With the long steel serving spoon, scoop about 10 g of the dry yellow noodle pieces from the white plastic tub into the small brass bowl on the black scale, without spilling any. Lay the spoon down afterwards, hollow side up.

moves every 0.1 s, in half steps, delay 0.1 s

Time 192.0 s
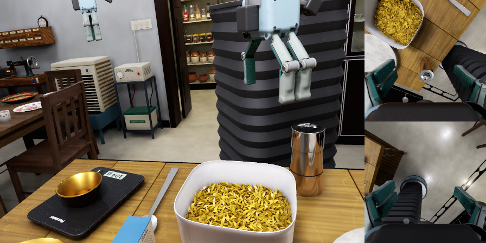C521 R424509495500600500475500597120e480469510 L532532361500600500475500597120e590460354

hold
L498502501500498500500
L497504503500494500496
L491512505501486502500
L484522510499478503493
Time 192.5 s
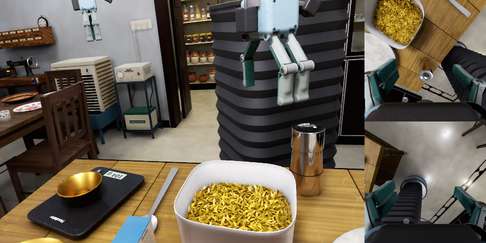C521 R424509495500600500475500597120e480469510 L531533361500600500472500596116e590464354

L473530515499470503500
L465538520499466503491
L457546523501464502500
L448554528501462502491
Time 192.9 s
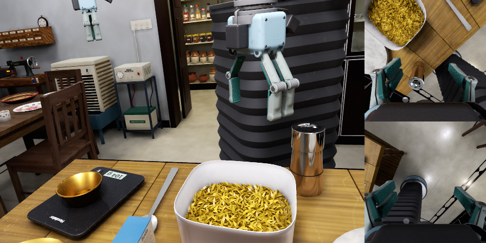C521 R424509495500600500475500597120e480469510 L525540364498600500452499588100e587485362

L442556534501462502500
L435556539500464500491
L431556540500464500500
L427554541500464500491
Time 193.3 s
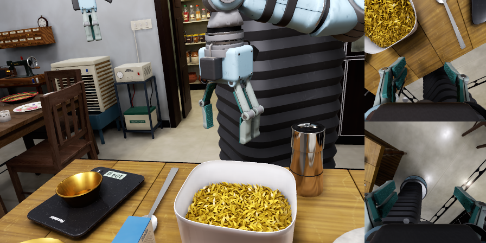C521 R424509495500600500475500597120e480469510 L513551370498600502431497573084e574505378

L426548544498462501500
L427540546498462501491
L430532549498462501500
L433526552498464501493
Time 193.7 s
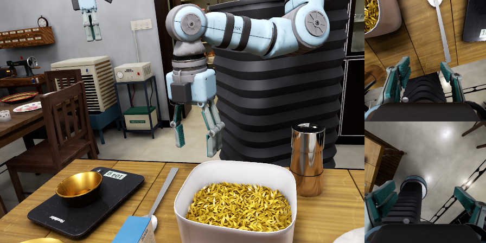C521 R424509495500600500475500597120e480469510 L498561379499600502414498552068e557513394

L441522551496466501500
L448518547496468501500
L460514537496476501500
L473510526498484501500
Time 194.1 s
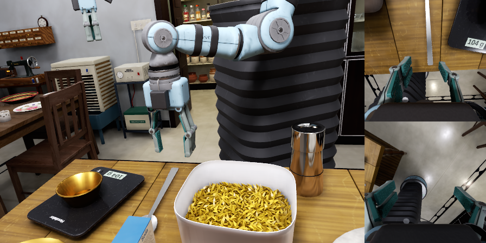C521 R424509495500600500475500597120e480469510 L486565389500600501405500530062e544512405

L485506513498490501500
L496502506500496500497
hold
hold
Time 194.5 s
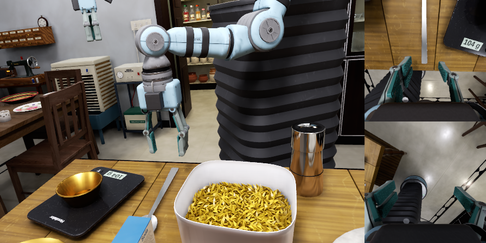C521 R424509495500600500475500597120e480469510 L483566392501600500403501525059e541512409

L499500498
hold
hold
L500502500500500500481
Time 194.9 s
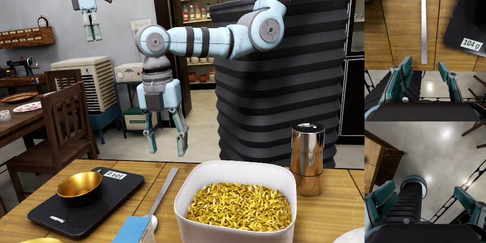C521 R424509495500600500475500597120e480469510 L483567392500600500403500525059e541511409

L502512499
L502528499
L504548499
L504560499
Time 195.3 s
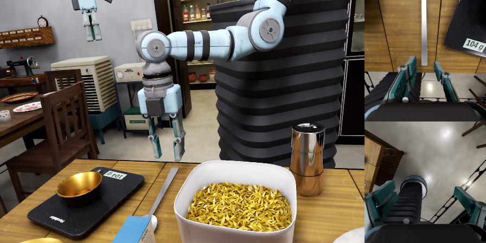C521 R424509495500600500475500597120e480469510 L483571392501600500403501525040e541511409

L504556501
L504540501
L502526499
L502514499
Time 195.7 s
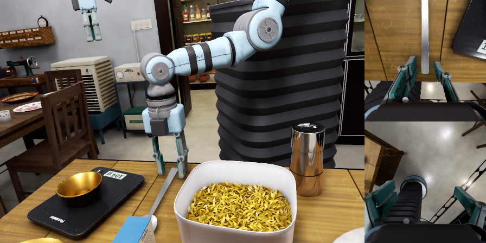C521 R424509495500600500475500597120e480469510 L484581392501600500403501525040e540511409

L502510499
L502510499500500500500
hold
hold
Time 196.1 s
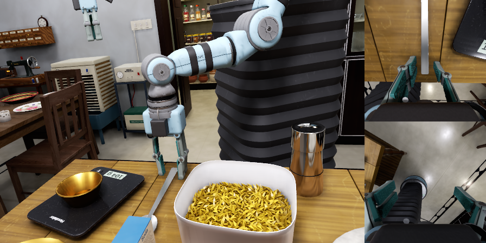C521 R425509496500600500475500597120e480469510 L484581392500600500403500525040e540511409

L502506499
L502500499500500500490
L502500499500500500490
L502500499500500500474
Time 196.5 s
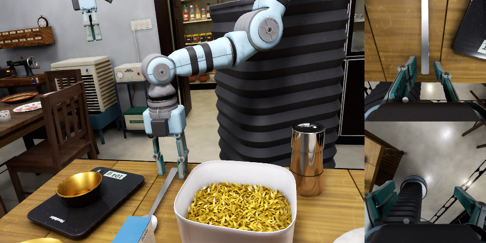C521 R424509495500600500475500597120e480469510 L484581392500600500403500525038e540511409

L502500499
hold
hold
L500500500500500500495
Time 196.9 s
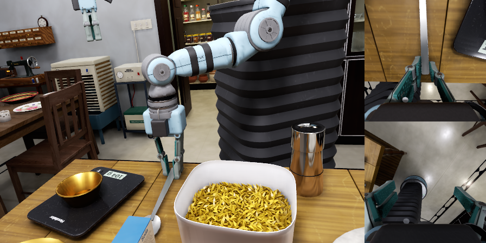C521 R424509495500600500475500597120e480469510 L484581392500600500403500525018e540511409

hold
hold
L509500503500504500500
L523498507500506500500
